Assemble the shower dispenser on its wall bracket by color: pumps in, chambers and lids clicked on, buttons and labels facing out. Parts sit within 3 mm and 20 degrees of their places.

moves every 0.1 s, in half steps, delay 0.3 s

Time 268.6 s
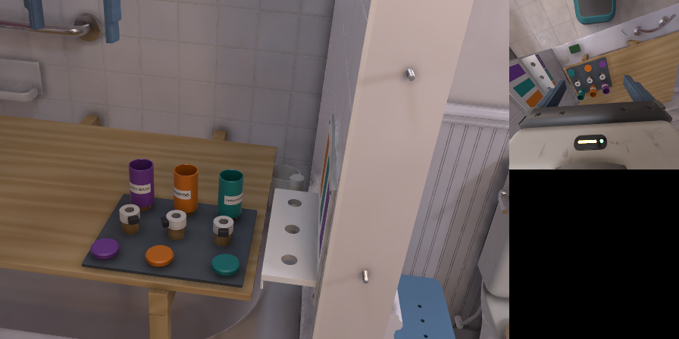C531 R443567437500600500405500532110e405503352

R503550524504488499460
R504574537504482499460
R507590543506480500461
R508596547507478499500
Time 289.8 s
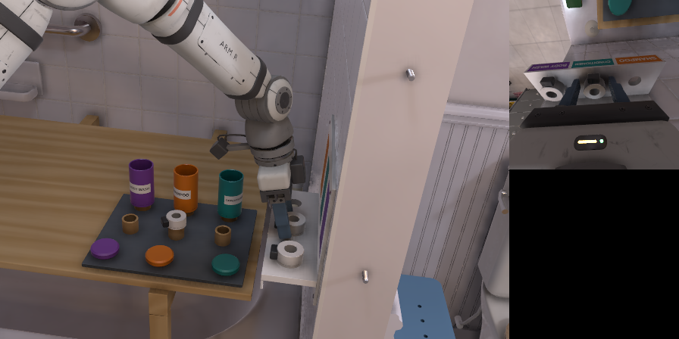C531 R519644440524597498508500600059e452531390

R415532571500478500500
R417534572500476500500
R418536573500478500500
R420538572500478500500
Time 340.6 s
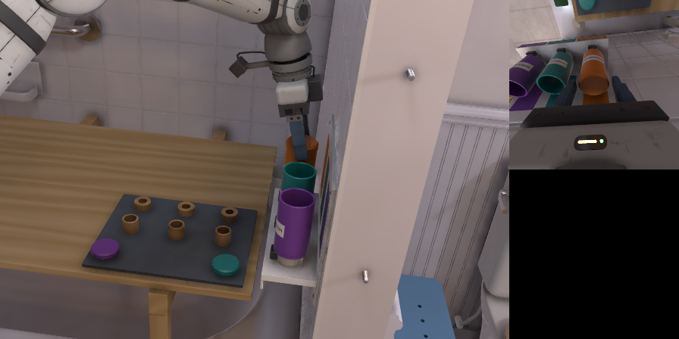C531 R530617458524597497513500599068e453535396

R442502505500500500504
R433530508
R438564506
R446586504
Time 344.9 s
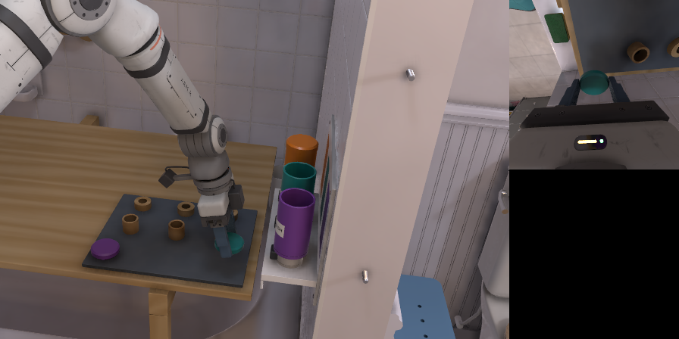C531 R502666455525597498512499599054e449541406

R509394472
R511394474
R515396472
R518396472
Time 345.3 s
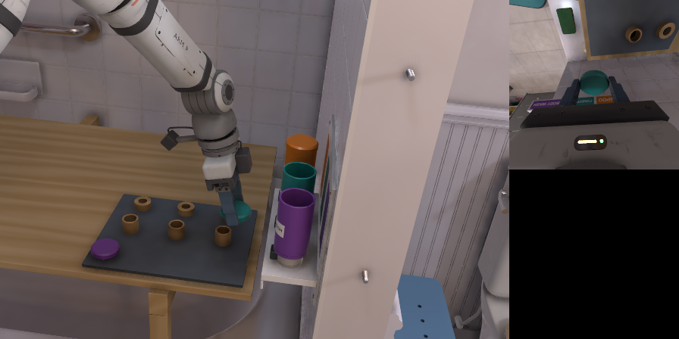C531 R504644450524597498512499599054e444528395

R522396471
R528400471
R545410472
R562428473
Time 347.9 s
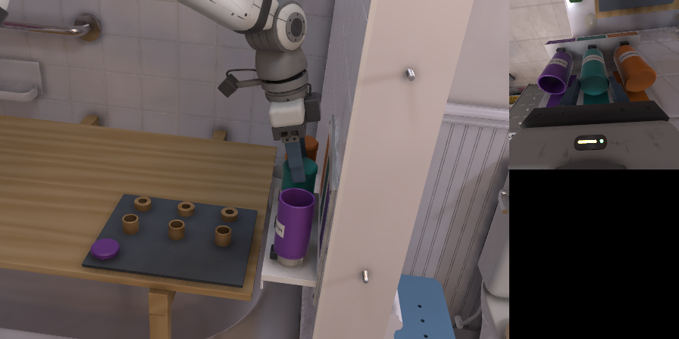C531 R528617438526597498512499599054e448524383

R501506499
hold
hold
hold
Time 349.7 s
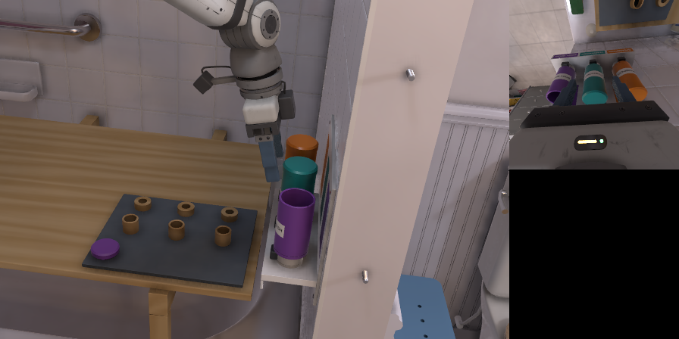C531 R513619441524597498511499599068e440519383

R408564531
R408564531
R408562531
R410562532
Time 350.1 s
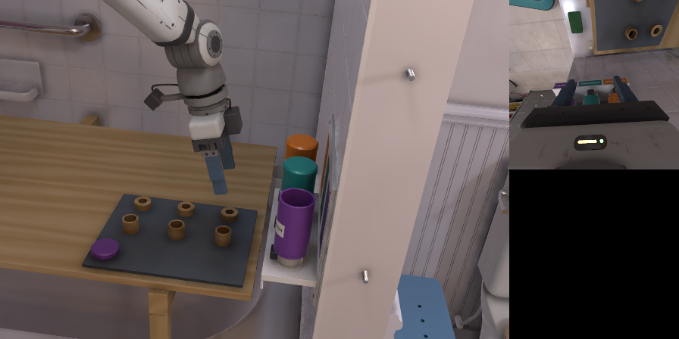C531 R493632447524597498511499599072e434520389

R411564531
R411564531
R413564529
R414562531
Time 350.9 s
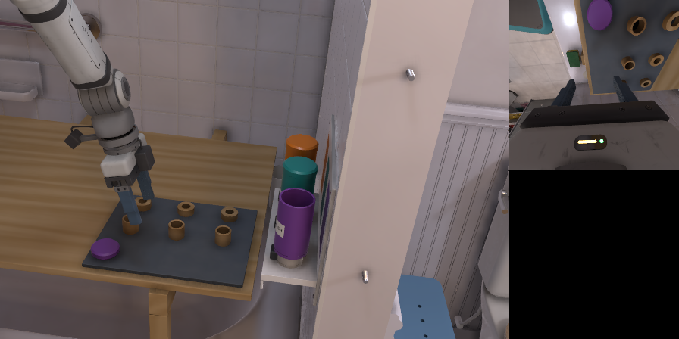C531 R454660461524597498512499599072e422529408

R443554521
R463542513
R480528508
R491514503
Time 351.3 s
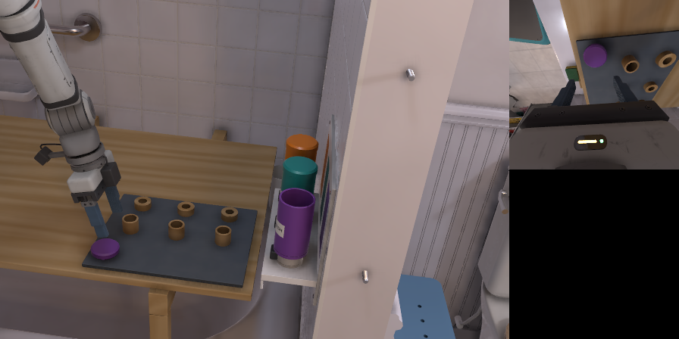C531 R440672466524597498512499599072e416537418

hold
hold
hold
R500500500
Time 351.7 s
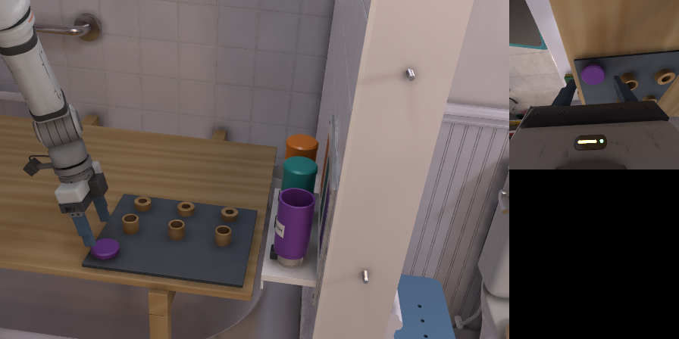C531 R436677467524597498512499599072e414540420

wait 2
R507522499499500501500
R516544496497500500500
R517550495
R513540496
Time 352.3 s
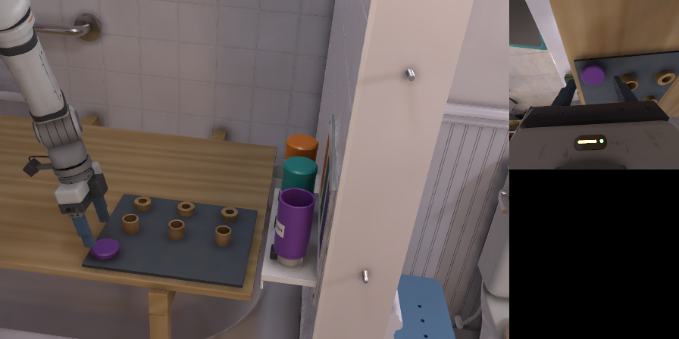C531 R436678467524597498511499599072e415541421

R506522497
hold
R500500500
R500500500500500500473
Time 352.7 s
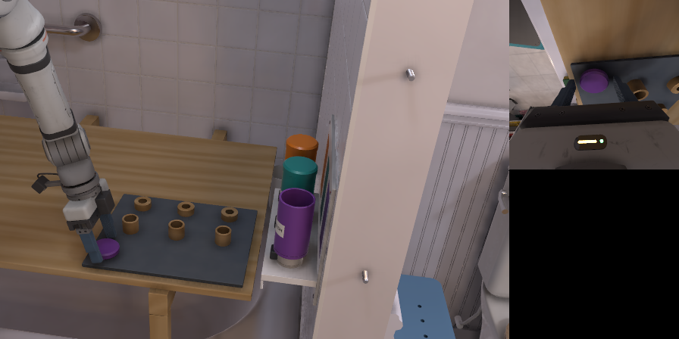C531 R439687466524597497512500599072e417547425

R500500500
hold
hold
hold
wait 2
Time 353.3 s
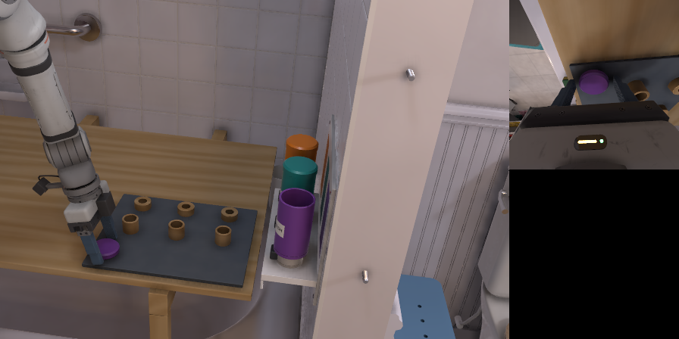C531 R439687466524597497512500599072e417548425

hold
hold
hold
hold
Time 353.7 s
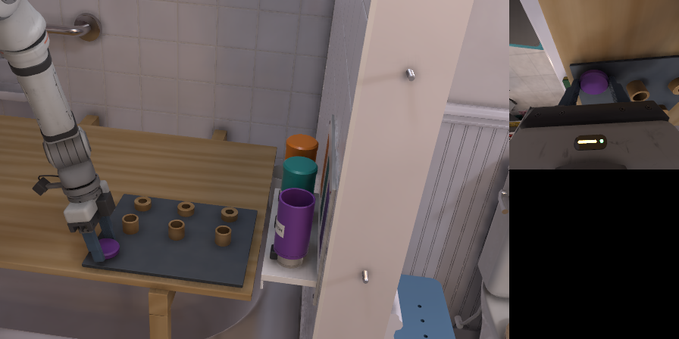C531 R439687466524597497512500599054e417548425

hold
R509476495
R519452485
R536432474
R551426464
R560422458
R563424453
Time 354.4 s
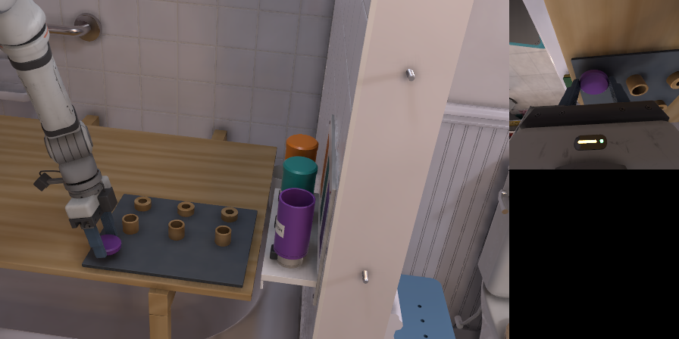C531 R443679463524597497512500599054e419541420

R565426453
R565428453
R567430454
R565430453
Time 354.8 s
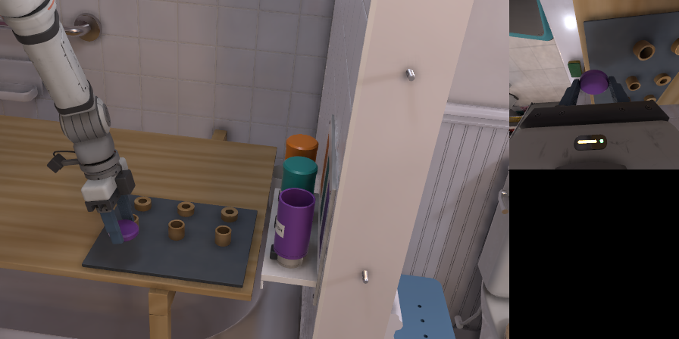C531 R454665455524597497512500599054e424529406

R567430451
R567430451
R568432453
R568432453
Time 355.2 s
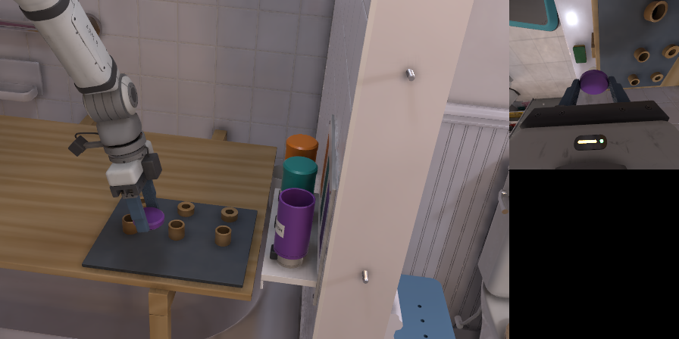C531 R470648444524597497511500599054e428520393

R568432453
R570432454
R571434456
R572434457
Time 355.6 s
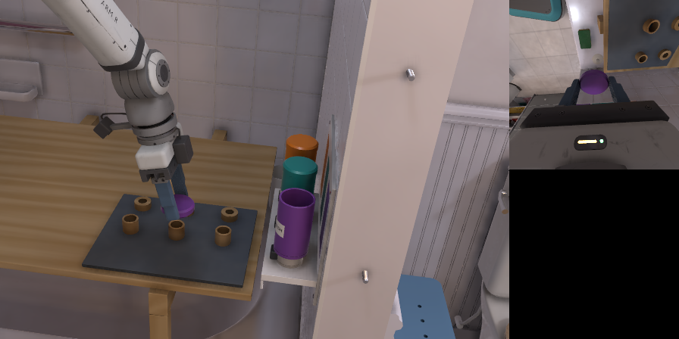C531 R485633434524597497512500599054e429514380

R574436456
R575438457
R581442460
R585448468
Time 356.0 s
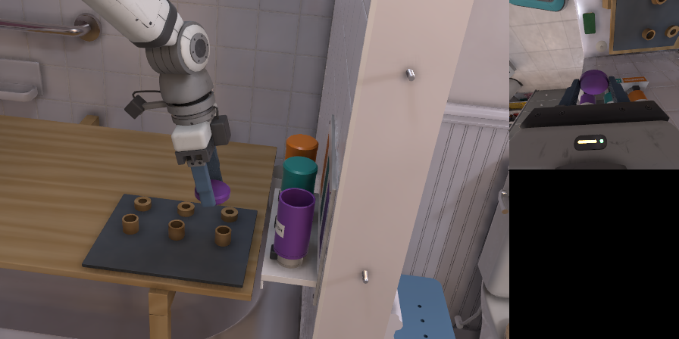C531 R498621426524597497511500599054e430511372

R586466478
R580486486
R555506492
R528516495
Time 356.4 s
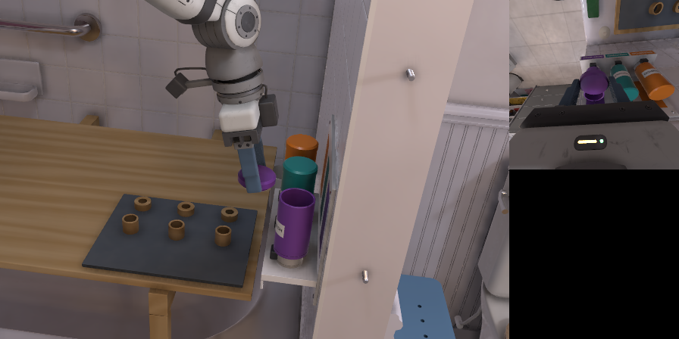C531 R515609419524597497511500599054e436513369

R510516499
R506508500
R503504500
R500502500
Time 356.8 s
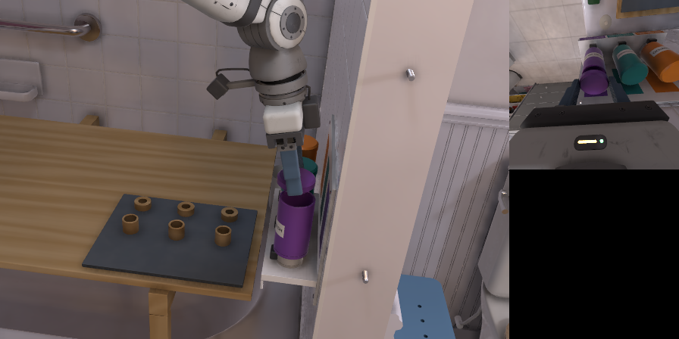C531 R525611417524597497511500599054e442515371

hold
R500500500
hold
hold
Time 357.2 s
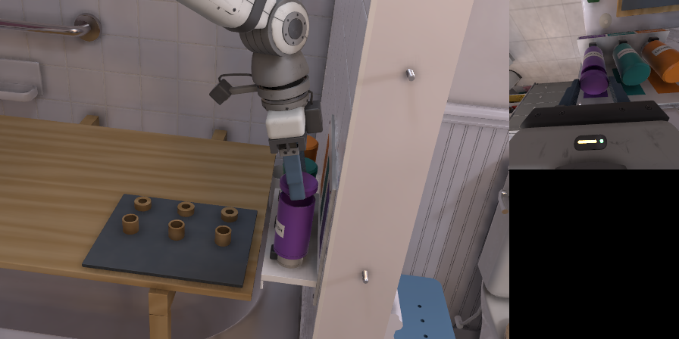C531 R525612417524597497512500599054e442516371

hold
R501508499
R501516499
R501522499
R500522500
R500524500
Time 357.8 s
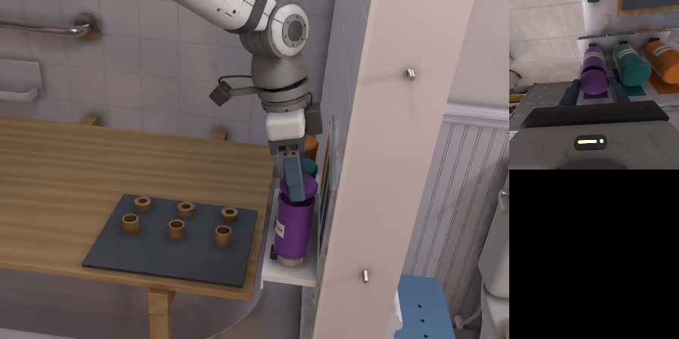C531 R526614417524597497512500599054e443516371

R500526500
R500530500
R500534500
R500526500
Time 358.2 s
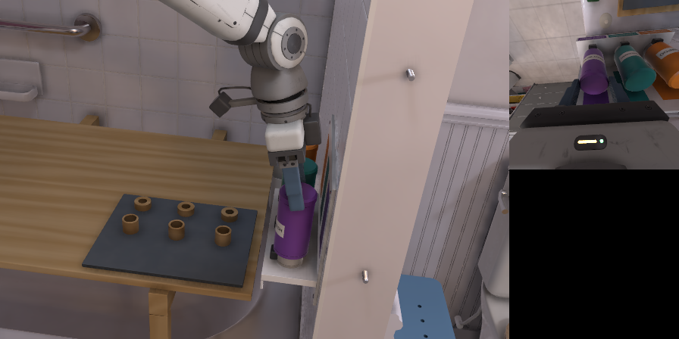C531 R526616417525597497512500599054e444517372

R500516500
R500510500
R500506500
hold
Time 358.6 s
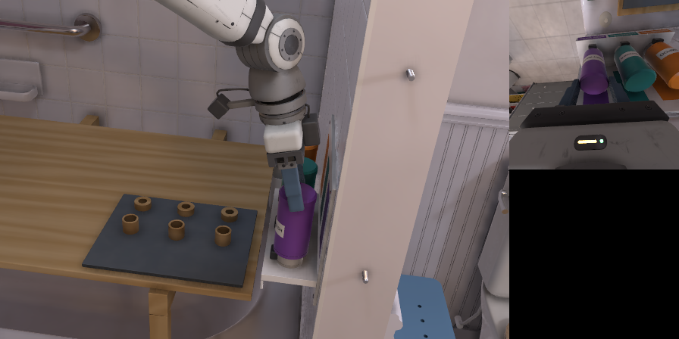C531 R526617417525597497512500599054e443517372

hold
hold
R500506500500500503514
hold
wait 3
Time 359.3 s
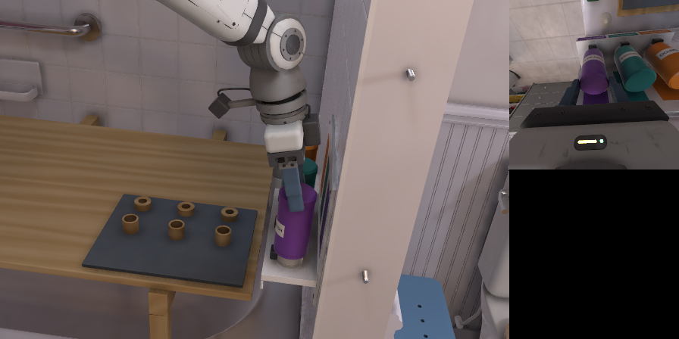C531 R526617417525597497511500599055e444517372

hold
R494486500
R483462502
R463440504500500500540
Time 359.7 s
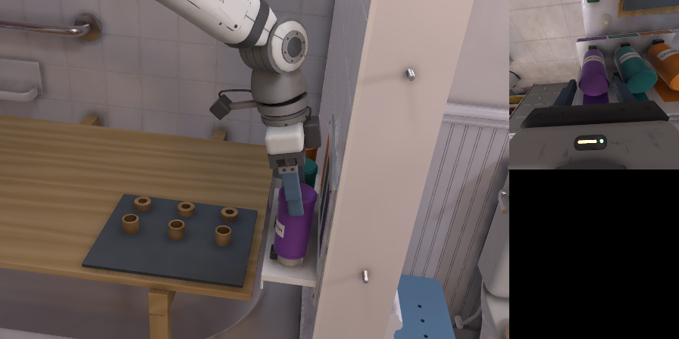C531 R526617417524597497511500599068e444517372

R445428505500500500540
R433426508500500500538
R432432509
R439448508
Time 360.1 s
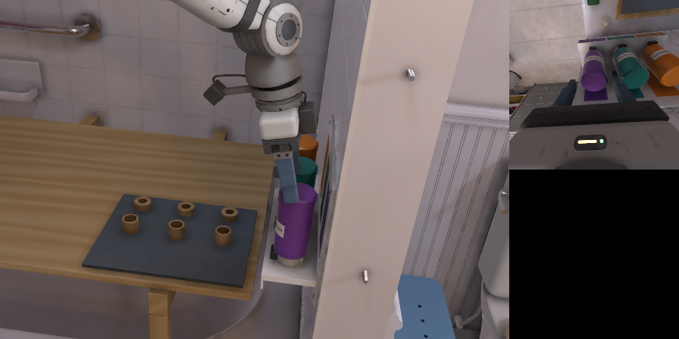C531 R519607418524597497512500599081e436513369

R456464505
R473478503
R489488502
R496496501
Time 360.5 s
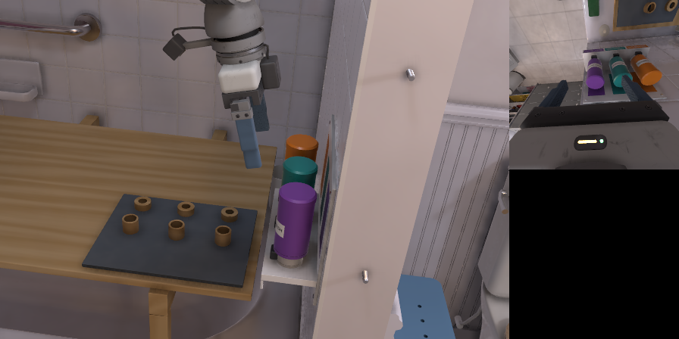C531 R507596419524597497512500599110e425508364

hold
hold
hold
hold
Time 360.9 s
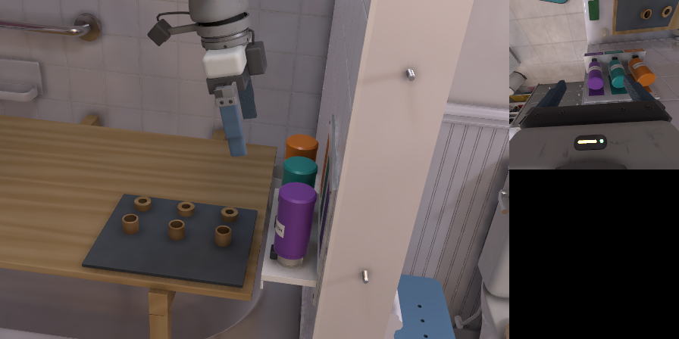C531 R505594420524597497512500599110e424507363

hold
hold
hold
hold
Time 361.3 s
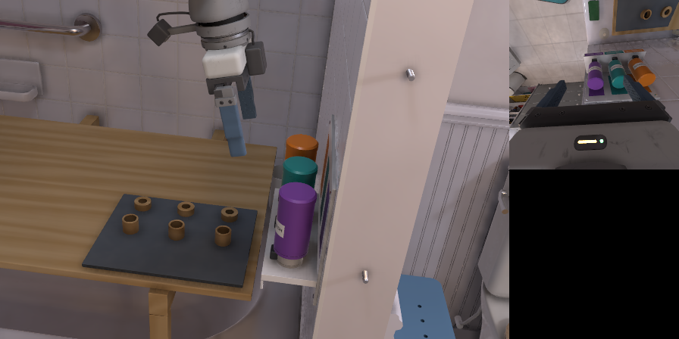C531 R505594420524597497512500599110e424507363

hold
hold
hold
hold
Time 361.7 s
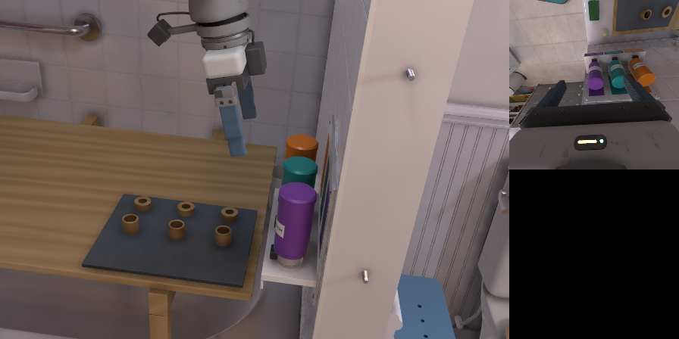C531 R505594420524597497512500599110e424507363

done
